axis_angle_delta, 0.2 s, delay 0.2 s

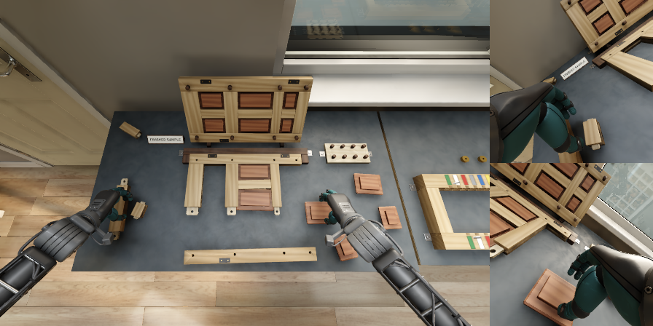R 327 -278 57, 0 1 -100, 100 1 0, 55, tips 15 12 124, 24 82 125, 6 82 125, -10 40 66. L 332 397 86, 1 0 -100, -100 1 -1, 43, tips 15 -18 125, 24 -75 125, 6 -75 125, -10 -40 66. Base. Head 0 69. Camera 216 0 785, 36 0 -93, 0 -100 0

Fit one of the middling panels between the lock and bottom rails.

right position: -0.3 -1.1 -1.0; rotation: -0.59 0.23 -0.77 0.2; gripper: 5.5; thumb: 0.0 0.0 0.0; index: 0.0 0.0 0.0; middle: 0.0 0.0 0.0; ring: 0.0 0.0 0.0
left position: 0.0 0.0 0.0; rotation: 0.97 -0.14 0.20 0.1; gripper: 4.3; thumb: 0.0 0.0 0.0; index: 0.0 0.0 0.0; middle: 0.0 0.0 0.0; ring: 0.0 -0.1 0.0
base: 0.0 0.0 0.0
head: 0.1 0.0
